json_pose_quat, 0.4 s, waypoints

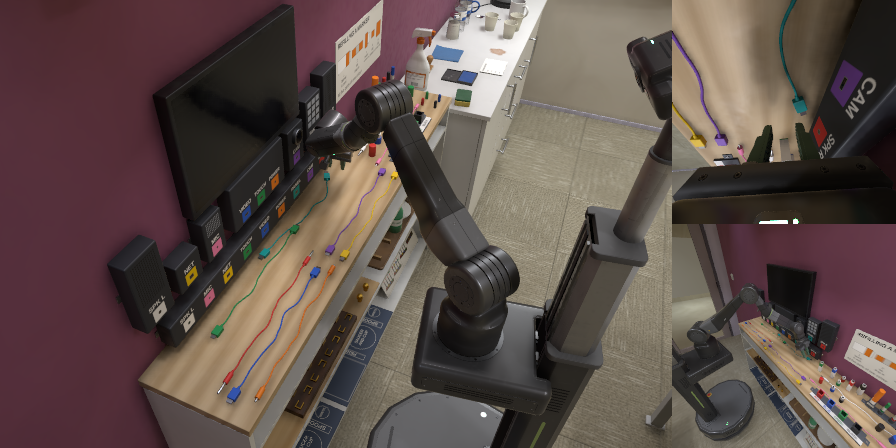R 524 -560 68, 6 -43 -90, 100 0 7, 32. Base. Camera 163 834 1113, 19 -72 -67, -97 -25 0
{"arm": {"position": [0.524, -0.560, 0.068], "rotation": [0.178, 0.696, 0.683, -0.131], "gripper": 0.032}, "base": [0.000, 0.000, 0.000]}

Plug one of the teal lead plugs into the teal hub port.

{"arm": {"position": [0.526, -0.561, 0.066], "rotation": [0.183, 0.676, 0.703, -0.122], "gripper": 0.035}, "base": [0.000, 0.000, -0.001]}
